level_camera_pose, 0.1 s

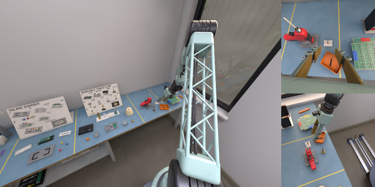R 263 766 898, -27 89 37, 92 13 37, 66. Camera 866, 0 59 81, 100 0 0
R566691474473589537592513537066

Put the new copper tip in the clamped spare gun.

R562692479472585546592509539079
